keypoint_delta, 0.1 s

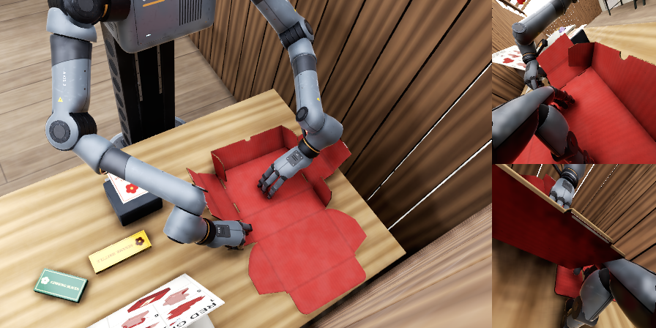R 108 1051 401, 16 99 2, 98 -16 15, 29, tips 17 16 108, 27 78 109, 6 44 75, -13 40 67. L 250 1039 603, -2 100 -3, 80 3 60, 96, tips 17 13 121, 29 -106 123, 6 -107 124, -18 -107 121. Base. Camera 1055, 12 84 52, 99 -14 0

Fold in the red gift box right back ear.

R502503497496501501505499503t500499500i500500500m500500499r500500500 L501520499493498503507502513t500496501i500500500m500507503r500500500 B500500500
